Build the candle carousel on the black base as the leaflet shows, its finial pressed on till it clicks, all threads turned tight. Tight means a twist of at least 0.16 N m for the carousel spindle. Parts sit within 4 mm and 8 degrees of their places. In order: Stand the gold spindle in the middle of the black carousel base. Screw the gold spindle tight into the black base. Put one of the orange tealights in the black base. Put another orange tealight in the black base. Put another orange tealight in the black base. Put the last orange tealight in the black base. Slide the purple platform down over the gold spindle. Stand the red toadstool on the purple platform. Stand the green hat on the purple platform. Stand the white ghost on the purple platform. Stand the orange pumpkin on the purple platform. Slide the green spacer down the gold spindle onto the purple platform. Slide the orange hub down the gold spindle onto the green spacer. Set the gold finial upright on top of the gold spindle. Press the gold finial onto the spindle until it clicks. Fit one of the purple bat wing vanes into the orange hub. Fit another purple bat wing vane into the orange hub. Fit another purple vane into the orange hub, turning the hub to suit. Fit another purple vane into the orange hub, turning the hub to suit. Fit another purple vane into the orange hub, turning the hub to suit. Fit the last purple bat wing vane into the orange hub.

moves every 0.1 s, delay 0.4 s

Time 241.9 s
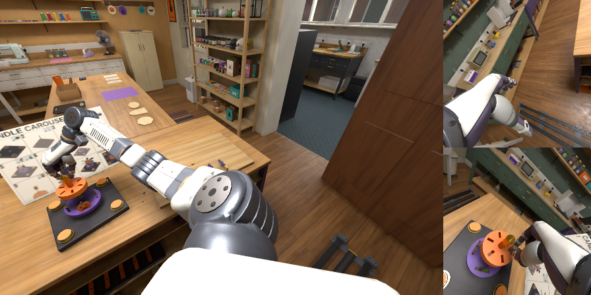C537 R362616362492600494421490439000t515538624i516558625m507545563r490543556l478542551e451592344 L362583175500600500599500484096t515512623i521394624m504394625r487393622l472396602e430580116 E419537

hold
hold
hold
hold
Rt501510497i502490497
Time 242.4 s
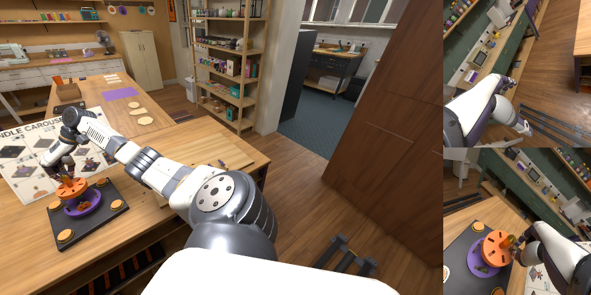C537 R361616361493600493428490431000t515538624i516558625m507545563r490543556l478542551e448587344 L362583175500600500599500484096t515512623i521394624m504394625r487393622l472396602e430580116 E419537

Rt500504499i500496499
Rt500499500i500501500
Rt500497500i499503500
Rt500495500i499505500
hold
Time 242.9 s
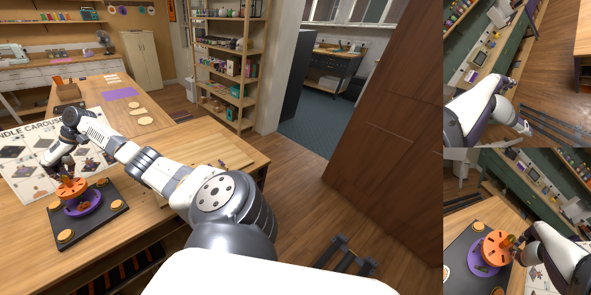C537 R361616361493600494428490431000t515537624i516558626m507545563r490543556l478542551e448588344 L362583175500600500599500484096t515512623i521394624m504394625r487393622l472396602e430580116 E419537

Rt500496500i500502500m500500502r500499502l500499501
Rm500497504r500499504l501498505
R500499500m500499504l500499503
R500490500m500499507r500499506l501499505
R502480502l501499504
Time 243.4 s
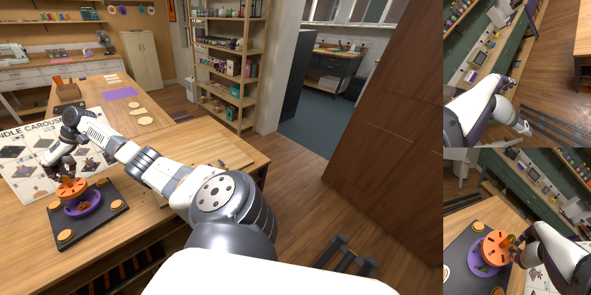C537 R362616361493600494428490432007t515532624i515563626m507545563r490542557l478542551e448588344 L362583175500600500599500484096t515512623i521394624m504394625r487393622l472396602e430580116 E419537

R509479510m499500505r500499505
R520488520500501500500r500500502l500500502
R536499523500502500500m500500502r500500502l500500501
R552508522500503499500l500500501
R562514515500504499500m500500501
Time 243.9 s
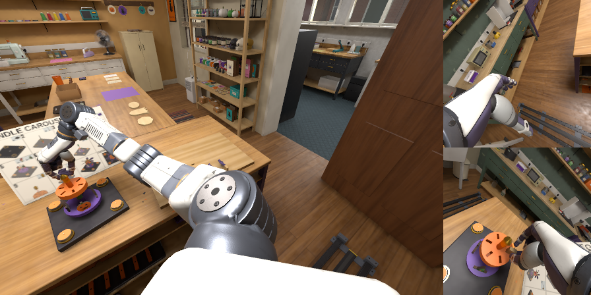C537 R363610363493600494428491432007t515531624i515563626m507543572r490541564l479539558e448585345 L362583175500600500599500484096t515512623i521394624m504394625r487393622l472396602e430580117 E419537

R566516509500505499500
R566518503500506499500
R567520500500507498500
R566521499500507498500e563530495
R565521500501507498500e559528489
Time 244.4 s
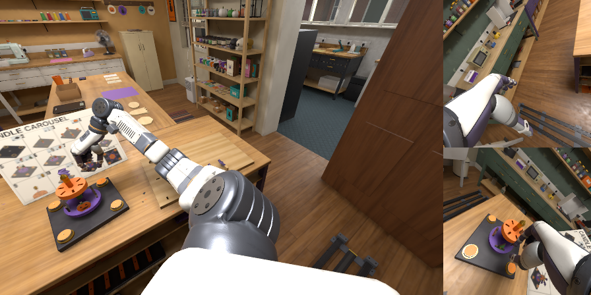C537 R388614371493600495424491436007t515531624i516563626m506543574r490541566l478539560e471600353 L362583175500600500599500484096t515512623i521394624m504394625r487393622l472396602e430580116 E419537

R565523501500506498500e556525484
R565524503500506498500e559517484
R564526505500505499500e561510484
R563527506500504499500
R558527506
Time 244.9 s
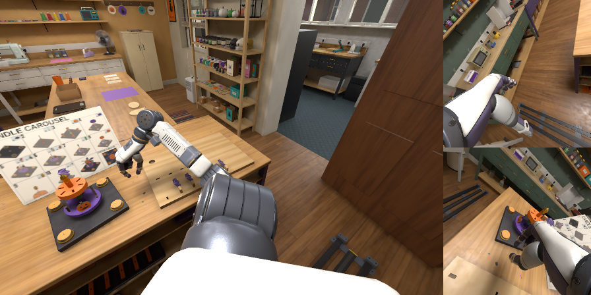C537 R422624372495600497416494446007t515531624i516563626m506543574r490541566l478539560e503615350 L362583175500600500599500484096t515512623i521394624m504394625r487393622l472396602e430580116 E419537

R549527506500501499500
R532529504
R515529502
R504524500
R500518500
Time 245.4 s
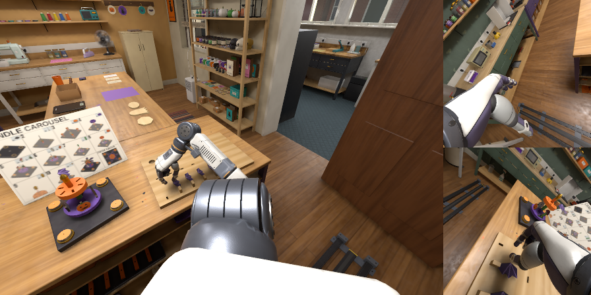C537 R452637374495600498413495451007t515531624i516563626m506543574r490541566l478539560e528620339 L362582175500600500599500484096t515512623i521394624m504394625r487393622l472396602e430580116 E419537

R499510500
hold
hold
hold
Rt500505500i500495500
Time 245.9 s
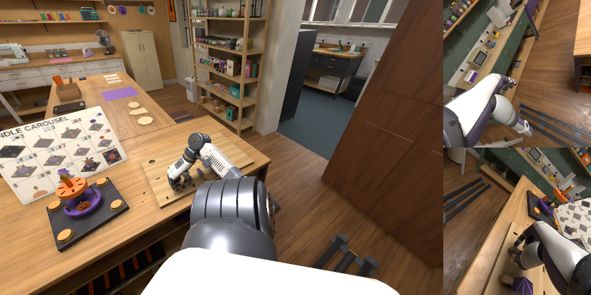C537 R456648375496600498413495451007t515531624i516563626m506543574r490541566l478539560e531622335 L362582175500600500599500484096t515512623i521394624m504394625r487393622l472396602e430580116 E419537

hold
Ri500494500
Rt500504500i501494500
Rt500502500
Rt501504499i501495498r500500499
Rt501509497i501491496m500500497r500500497l501500498
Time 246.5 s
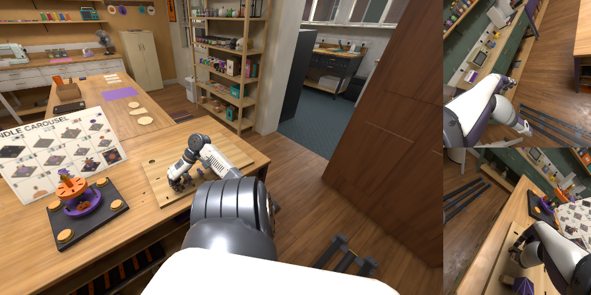C537 R456648375496600498413495451001t515535624i516559626m506543574r490541566l478539560e531622335 L362582175500600500599500484096t515512623i521394624m504394625r487393622l472396602e430580116 E419537

Rt501513495i502488495
R500497500m500500497r500500497l501500497
R500491500t501513496i502487496m500500497r500500497
R499483500i502487495m500500497l501500498
R497476500m500500497r500500497l500500498
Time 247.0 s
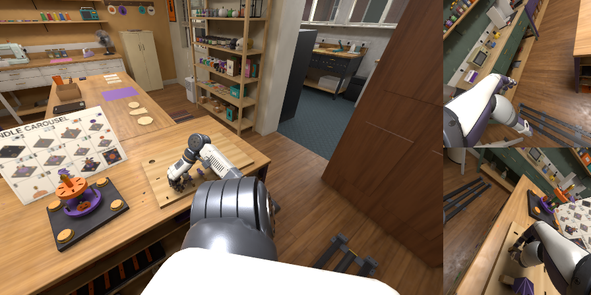C537 R456648375496600498413495451000t515536624i516556625m506544572r490541564l479539558e531622335 L362582175500600500599500484096t515512623i521394624m504394625r487393622l472396602e430580116 E419537

R487472498500501500500
R469471495500503500500m500500497r500501497l500500498
R453472493500506500500
R445471493500510500500m500500497r500501497l500501498
R444472492500514500500e463494515
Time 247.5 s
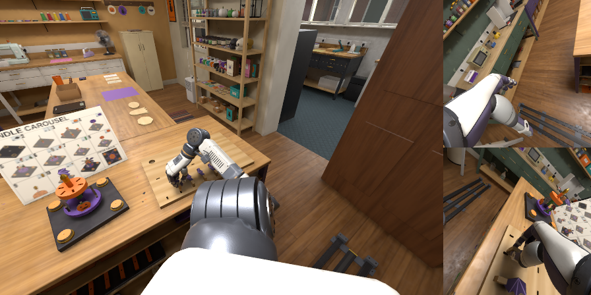C537 R454639375496600498413495451000t515536624i516556625m506544568r490540560l479539555e529620338 L362582175500600500599500484096t515512623i521394624m504394625r487393622l472396602e430580116 E419537

R442472492500518501500t502513496m500501498r500501498l500501498e461495512
R441474491500522501500e460494511
R440475491500524501500e458493510
R439476491501525501500m500500499r500501499l500501499e454492507
R440477492501525501500e450490504
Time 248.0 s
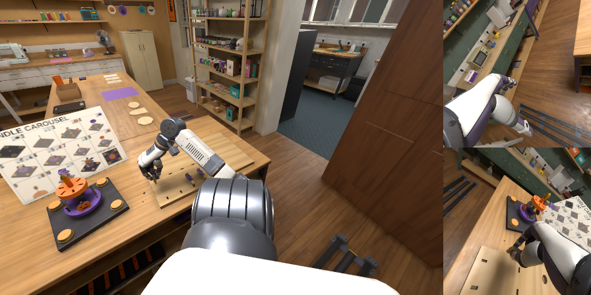C537 R427625371496600499405496469000t515536624i516556625m506544564r490542557l478540552e512617347 L362583175500600500599500484096t515512623i521394624m504394625r487393622l472396602e430580116 E419537

R439479492500524500500e445488499
R439482491500521501500e442487494
R440487491501517501500e444488489
R443493490501512501500
R453499492501507500500
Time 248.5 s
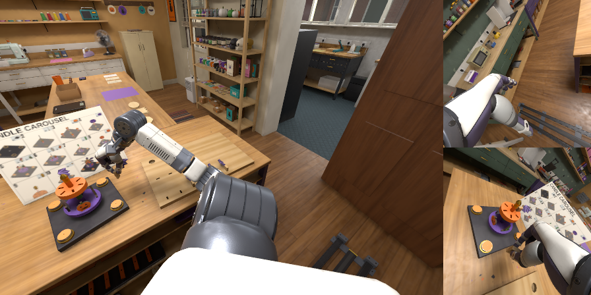C537 R397612367496600501401496511000t515536624i516556625m506545563r490543556l478542551e488612351 L362582175500600500599500484096t515512623i521394624m504394625r487393622l472396602e430580116 E419537

R468505495
R481508497500501501500
R492507499
R496503499
hold
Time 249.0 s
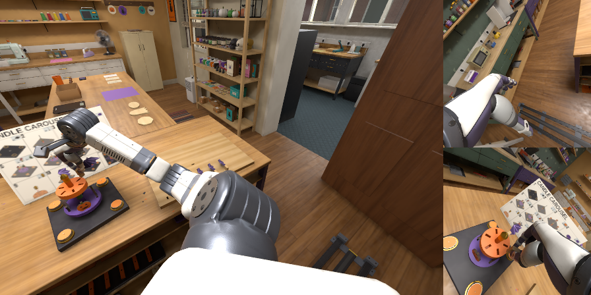C537 R371609363496600502405496529000t515536624i516556625m506545563r490543556l478542550e465606345 L363583175500600500599500484096t515512623i521394624m504394625r487393622l472396602e430580117 E419537

hold
hold
hold
R500503500500500499500
R499505500499500498500
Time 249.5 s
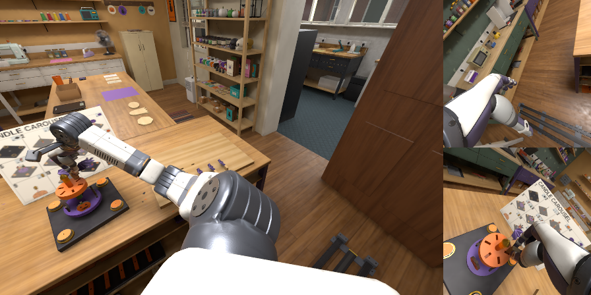C537 R369611363496600502405495530000t515536624i516556625m506545563r490543556l478542550e464606344 L362583175500600500599500484096t515512623i521394624m504394625r487393622l472396602e430580116 E419537

R499506500
R499506500
R500506500
R500504500
R500502500
R500501500
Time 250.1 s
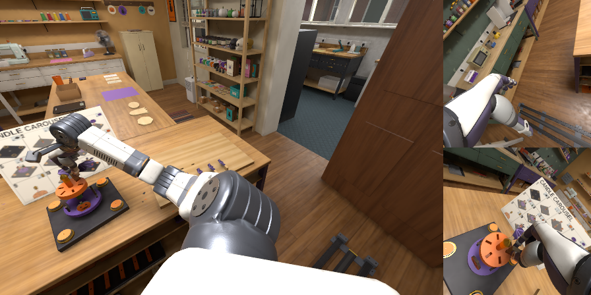C537 R369612363497600501405497530000t515536624i516556625m506545563r490543556l478542550e463606344 L362583175500600500599500484096t515512623i521394624m504394625r487393622l472396602e430580116 E419537

hold
hold
R500502501499500500500
R500505501
R500506500
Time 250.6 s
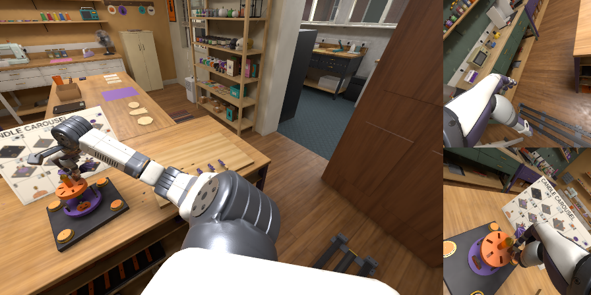C537 R369614363497600501405497530000t515536624i516556625m506545563r490543556l478542550e464607343 L362583175500600500599500484096t515512623i521394624m504394625r487393622l472396602e430580116 E419537

R500504500
R500502500t502514495i502488496
hold
hold
Rt502510497i502490497
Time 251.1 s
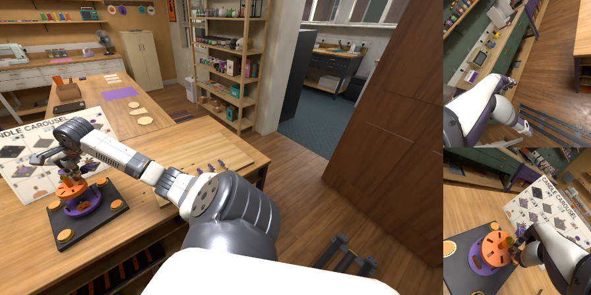C537 R368616363497600500405497530000t515536624i516556625m506545563r490543556l478542550e464607343 L362583175500600500599500484096t515512623i521394624m504394625r487393622l472396602e430580116 E419537

Rt501503499i501497499
Rt500499500i500501500
Rt500496500i499503500
Rt500495500i499505499
Rt500494500i499506499m500499505r500499504l500499503
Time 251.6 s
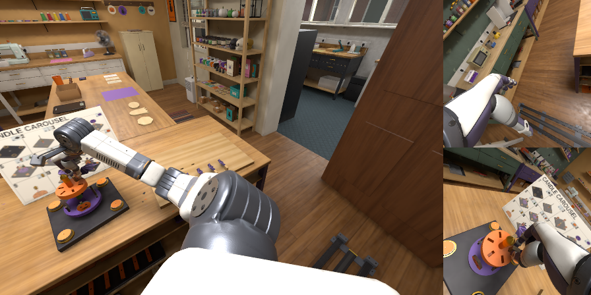C537 R368616363497600501405497530000t515537624i516557626m506545563r490543556l478542550e464607343 L362582175500600500599500484096t515512623i521394624m504394625r487393622l472396602e430580116 E419537

Rt500497500i499504500m500499504
Rm500499508r500498507l501498506
R500498500r500499503l501499503
R500489500m500501504r500500502
R503480500m500500502r500500502l500500502
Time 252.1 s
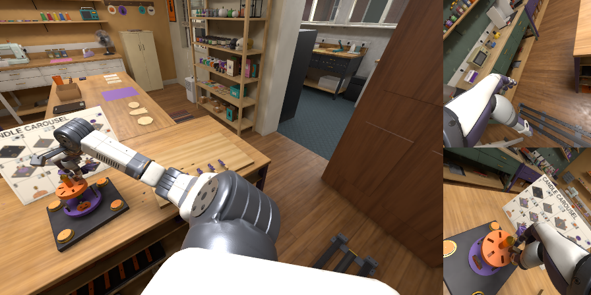C537 R368616363497600501405497530008t515530624i515563625m506544565r490542558l478541552e464607343 L362583175500600500599500484096t515512623i521394624m504394625r487393622l472396602e430580116 E419537

R512480502m500500502
R525486505499499500500
R541495509499496500500m500500502r500500502l500500502
R554502513498493500500
R561508514498489499500
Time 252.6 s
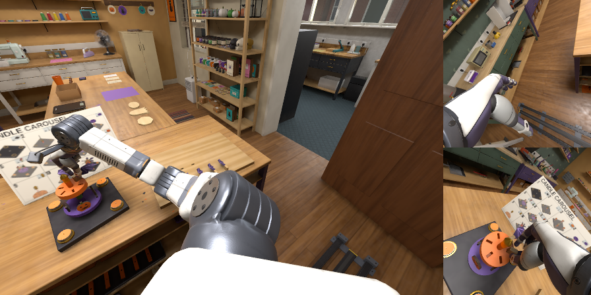C537 R369611363497600501405497530008t515530624i515564626m507543572r490541563l478539557e464605345 L362583175500600500599500484096t515512623i521394624m504394625r487393622l472396602e430580116 E419537

R562511514497486499500r500500501l501500501
R562514513497482500500e553510505
R561516514496479500500e549510500
R561518514496478499500e545508497
R561519514496477499500e540506496
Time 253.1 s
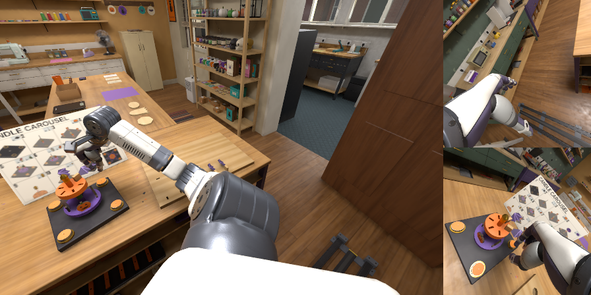C537 R393611368497600498402498519008t515530624i515564626m507543574r490541565l478539559e486610351 L362582175500600500599500484096t515512623i521394624m504394625r487393622l472396602e430580116 E419537

R560521514496478499500
R560524514496479499500
R560526513496481500500e542495498
R559527513497483500500e549487501
R558527513498487499500e545488498
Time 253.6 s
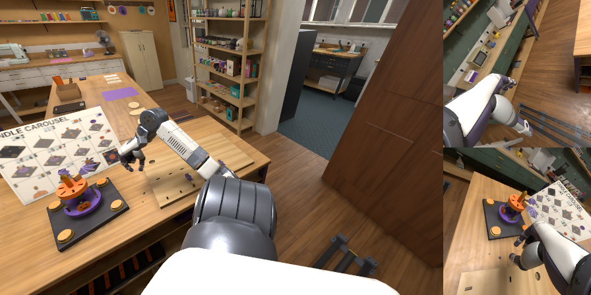C537 R424619375499600492402498482008t515530624i515564626m507543574r490541566l479539560e509614350 L362583175500600500599500484096t515512623i521394624m504394625r487393622l472396602e430580116 E419537

R556527512498490499500e540488495
R549527510499494499500e533492492
R538525508500497500500e523498491
R523525504
R510525501
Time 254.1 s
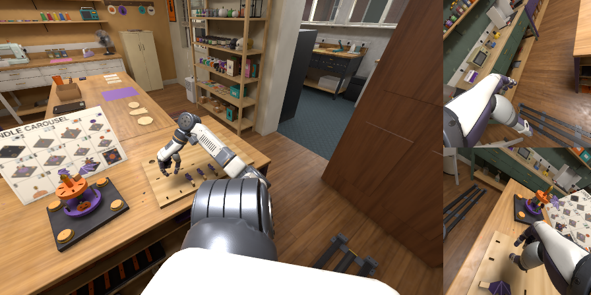C537 R454632381502599487411496455008t515530624i515564626m507543574r490541566l479539560e530610348 L362582175500600500599500484096t515512623i521394624m504394625r487393622l472396602e430580116 E419537

R502521499500499499500
R500516499
R500509499
R500503500
hold
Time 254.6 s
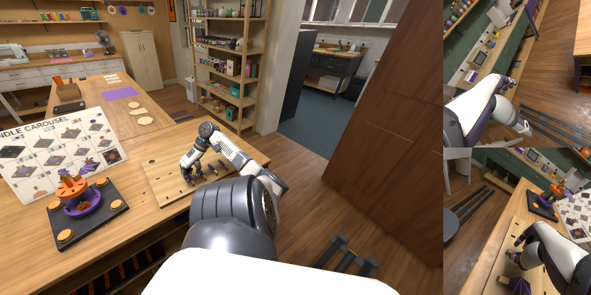C537 R468645383503599487413496451008t515530624i515564626m507543574r490541566l479539560e537612344 L362582175500600500599500484096t515512623i521394624m504394625r487393622l472396602e430580116 E419537

hold
Rt500504500i501494500
hold
Rt500504500i501493499
Rt500504500i501493499
hold
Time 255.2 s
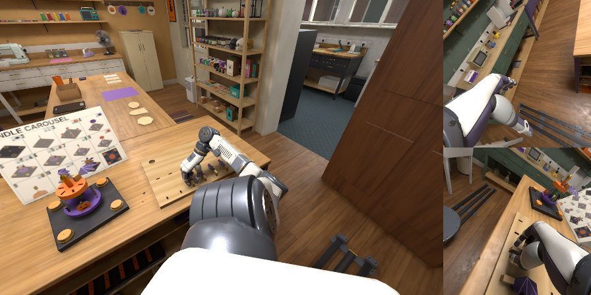C537 R468648383503599487413496451008t515530624i515564626m507543574r490541566l479539560e537612343 L362583175500600500599500484096t515512623i521394624m504394625r487393622l472396602e430580116 E419537

Rt500502499i500497499
Rt501507497i501493497m500500498r500500498l500500498
Rt501512496i502489496m500500497r500500497
R500497500t501512496i502489496m500500497l500500497
R500491500i502488496m500500497r500500497
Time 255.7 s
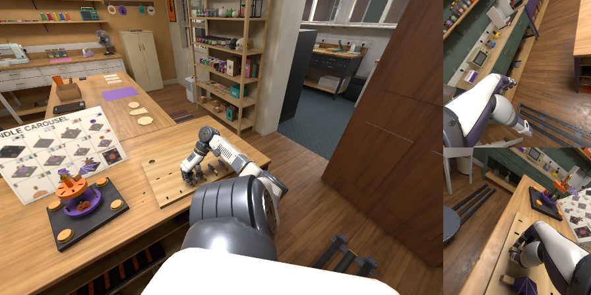C537 R468648383503599487413496451001t515534624i516556626m507543574r490541566l479539560e537612344 L362583175500600500599500484096t515512623i521394624m504394625r487393622l472396602e430580116 E419537

R499482500m500500497r500500497l501500498
R497475499m500500497l501501498
R485471496498502498500m500500497r499500497l501501498
R467472492496504495500
R452473489494508489500m500500497r500501497l500500498
R445473487493513483500
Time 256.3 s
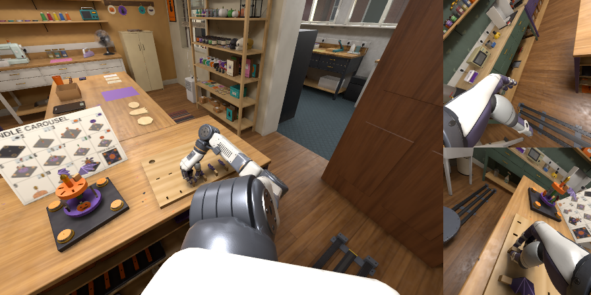C537 R468643383503599487413496451000t515535624i516555625m507543569r491541561l479539556e537611345 L362583175500600500599500484096t515512623i521394624m504394625r487393622l472396602e430580116 E419537

R444473487493517479500m500500497r500501498l500500498
R448475488494520477500
R454477489497522477500
R458480490501524478500m500501499r499501499l500501499
R462484491505525481500
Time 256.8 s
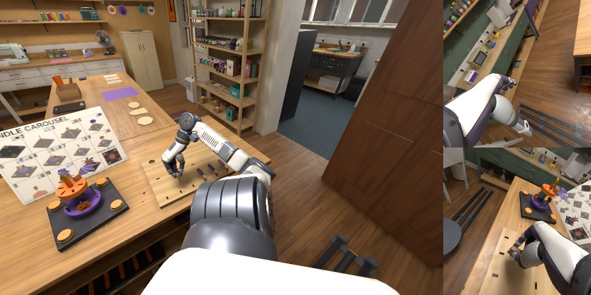C537 R449629378519595477408509463000t515535624i516555625m507544565r490541558l479540553e522601358 L362583175500600500599500484096t515512623i521394624m504394625r487393622l472396602e430580116 E419537

R465486492508527484500
R467488492511527487500
R468490491513528490500
R469491490515528494500
R470492490516528497500
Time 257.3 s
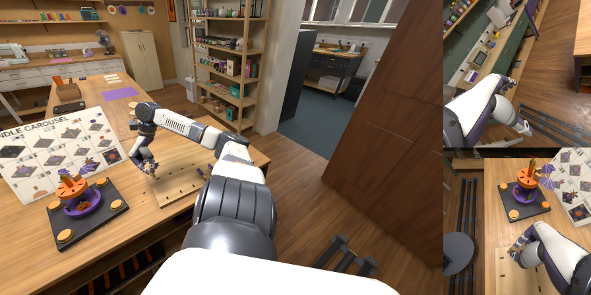C537 R427618372541584464411545501000t515535624i516555625m507545563r490542556l478541551e503586368 L362583175500600500599500484096t515512623i521394624m504394625r487393622l472396602e430580116 E419537

R471493490517527501500
R471494490517527504500
R471494490517526507500
R470494489517525510500
R468495488517525513500
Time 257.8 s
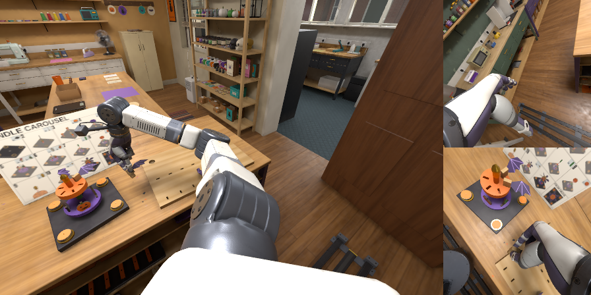C537 R411613368534587466430548553000t515535624i516555625m507545563r490542556l478541551e489587366 L362583175500600500599500484096t515512623i521394624m504394625r487393622l472396602e430580116 E419537

R465495487516524515500
R461495486514521515500
R457495485512517514500
R461499487509512511500
R472504491505506506500
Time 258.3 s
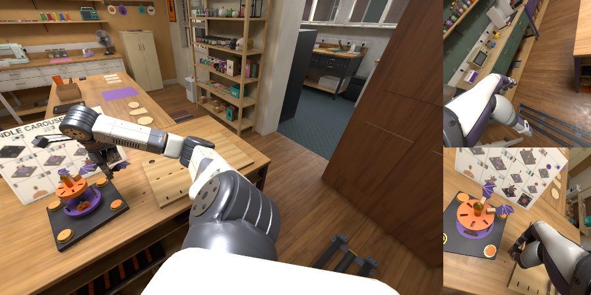C537 R394611363507598484458518589000t515535624i516555625m507545563r490542556l478541551e476591360 L362583175500600500599500484096t515512623i521394624m504394625r487393622l472396602e430580116 E419537

R484506495502502503500
R492504499
R497502500
hold
hold
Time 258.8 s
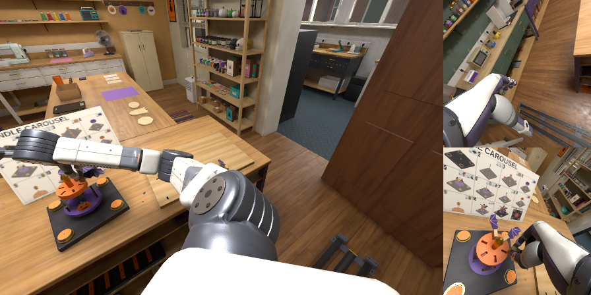C537 R376610358487599500478497598000t515535624i516555625m507545563r490542556l478541551e463595352 L363583175500600500599500484096t515512623i521394624m504394625r487393622l472396602e430580117 E419537

hold
hold
R500501500501501500500
R500502500501502500500
R499503500
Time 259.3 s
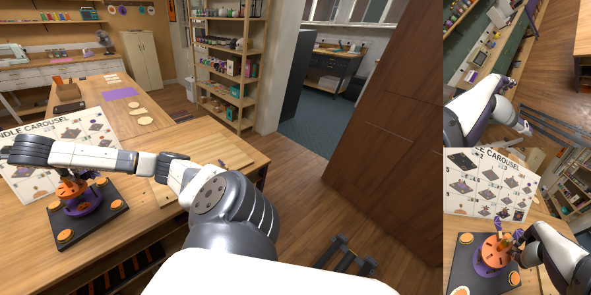C537 R375611358486599500478497598000t515535624i516555625m507545563r490542556l478541551e462595351 L362583175500600500599500484096t515512623i521394624m504394625r487393622l472396602e430580117 E419537

R500503501
R500504501
R500505500
R500505500
R500505500
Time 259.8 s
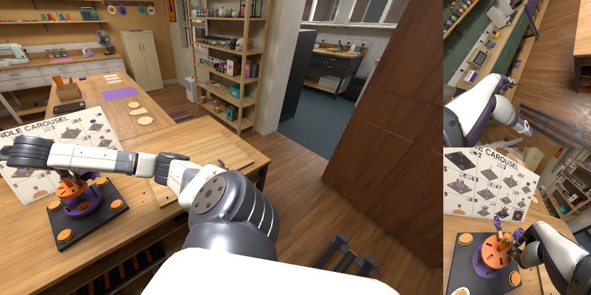C537 R374612358486599501480496598000t515535624i516555625m507545563r490542556l478541551e462596351 L362583175500600500599500484096t515512623i521394624m504394625r487393622l472396602e430580116 E419537

hold
hold
hold
R500502500
R500504500
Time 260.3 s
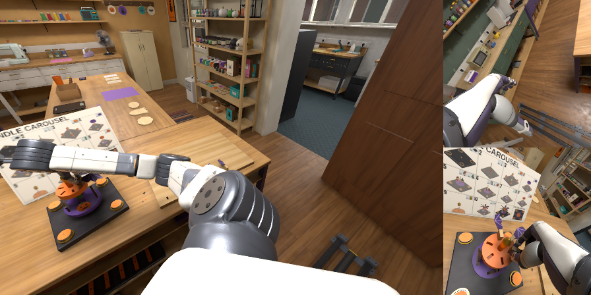C537 R374614358486599501480496598000t515535624i516555625m507545563r490542556l478541551e463596350 L362583175500600500599500484096t515512623i521394624m504394625r487393622l472396602e430580116 E419537

R500505500500500501500
R500504500500499501500
R500502501500494500500
R499501503500488500500
R498500505500483500500
R498500506500480500500
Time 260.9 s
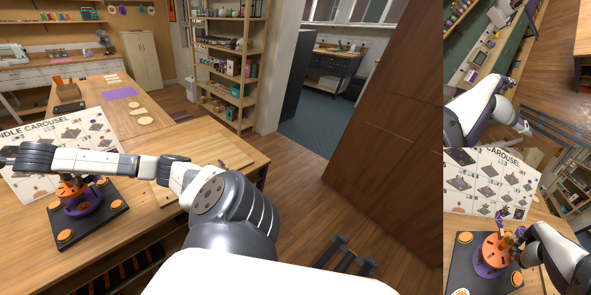C537 R374616358485599501479496598000t515535624i516555625m507545563r490542556l478541551e463597350 L362583175500600500599500484096t515512623i521394624m504394625r487393622l472396602e430580116 E419537

R497500506500478500500
R496500506500476500500e518491514
R495500506500475500500
R494500506500474500500
R494500505499474501500
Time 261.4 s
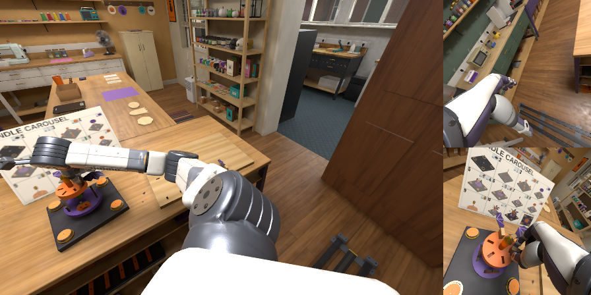C537 R373616360486599497452496587000t515536624i516555625m507545563r489542556l478541551e470596355 L362583175500600500599500484096t515512623i521394624m504394625r487393622l472396602e430580116 E419537

R494500504499475501500t502511497i502488495r500501499
R494500504500476501500
R494500503500478500500
R494500502500481500500
R495500501500485500500
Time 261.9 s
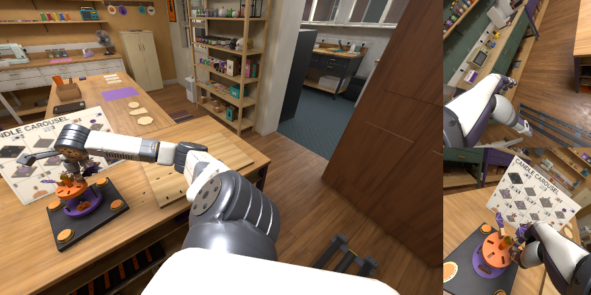C537 R371616362489599491418496558000t515535624i516555625m507545563r490543556l478541551e476592360 L362582175500600500599500484096t515512623i521394624m504394625r487393622l472396602e430580116 E419537

R497500501500491501500
hold
hold
hold
hold
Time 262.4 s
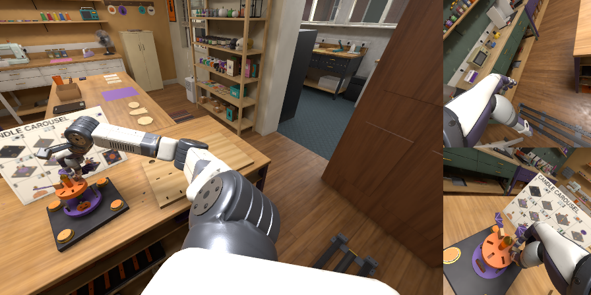C537 R368616363492599488405496531000t515535624i516555625m507545563r490543556l478541551e476590361 L362583175500600500599500484096t515512623i521394624m504394625r487393622l472396602e430580116 E419537

R500500500500500499500e497509494
Re493517488
Re492521485
Re492519486
hold
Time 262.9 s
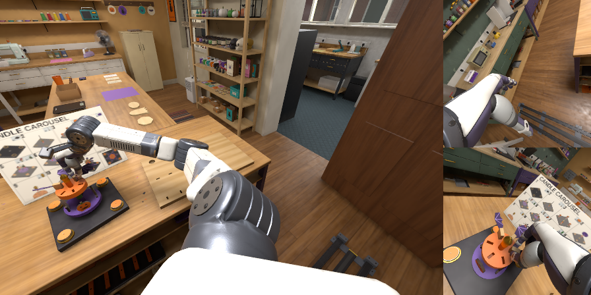C537 R368616363492599488405495531000t516535624i516555625m507545563r490543556l478541551e475591360 L362582175500600500599500484096t515512623i521394624m504394625r487393622l472396602e430580116 E419537

hold
hold
Rt502510497i502490496m500500499
Rt501505499i501495499
Rt500499500i500501500m500500501
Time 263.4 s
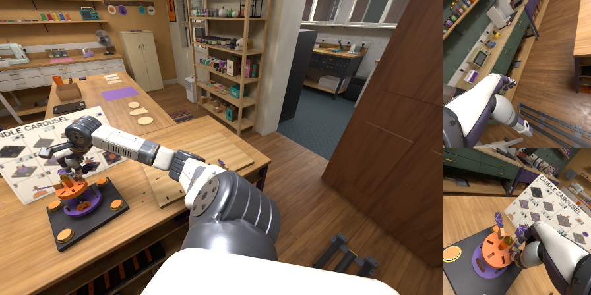C537 R368616363492599488405496531000t516535624i516555625m507545563r490543556l478541551e472598355 L362582175500600500599500484096t515512623i521394624m504394625r487393622l472396602e430580116 E419537

Rt500497500i500502500m500500501
Rt500495500i499504500
hold
Rt500499500i499504500m500499501r500499501l500499501
Ri500504500m500498504r500499502l500499504
Ri500503500m500498505r500498506l500499503
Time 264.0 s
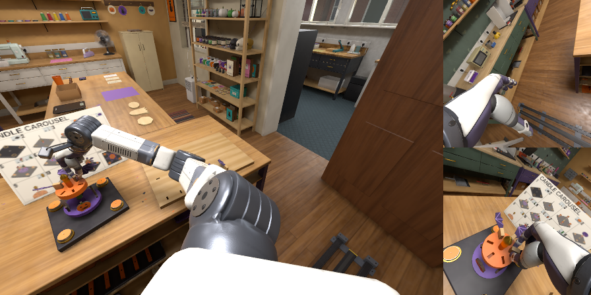C537 R368616363492599488405496531004t516532624i516558625m507545564r490543556l478541551e472598355 L362582175500600500599500484096t515512623i521394624m504394625r487393622l472396602e430580116 E419537

Rm499500507r500499504l501499506
Rt499500500r500499507
R500493500l501499504
R501482501m500500502r500499503
R509478503m500500502r500500502
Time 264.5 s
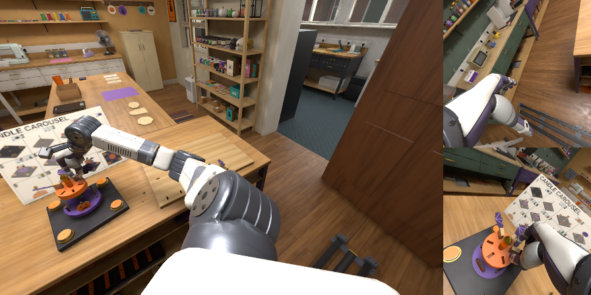C537 R368616363492599488405496531007t516531624i516563626m507543569r490541561l478540555e472598355 L362582175500600500599500484096t515512623i521394624m504394625r487393622l472396602e430580116 E419537

R521483506500499500500m500500502r500500501
R537492510500497500500
R551500514500495500500e550500516
R559506516499492500500
R562508517499489500500
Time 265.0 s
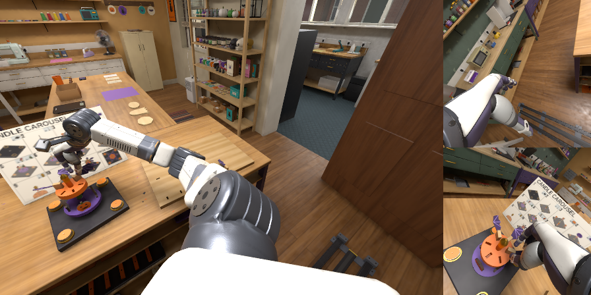C537 R372609364492599489405496530007t515531624i516563626m506543573r490540566l479539559e475596358 L363583175500600500599500484096t515512623i521394624m504394625r487393622l472396602e430580117 E419537

R562509516500486500500e562492509
R562510516500484499500e555500500
R561513516499482499500e545510492
R561516516499480499500
R561518516499480499500
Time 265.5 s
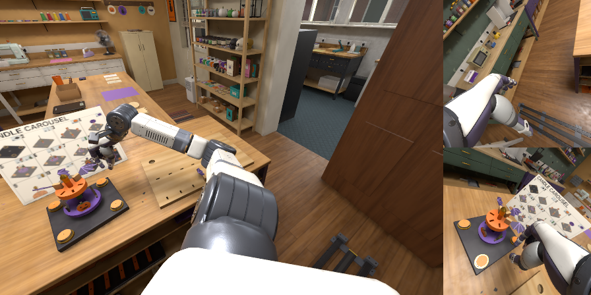C537 R401611372493599487401495515007t515531624i516563626m506543574r490540566l479539559e504594364 L362582175500600500599500484096t515512623i521394624m504394625r487393622l472396602e430580116 E419537

R561518517500480499500
R561519517500481499500
R560521516499482499500
R560524515499484499500
R559526515499486499500
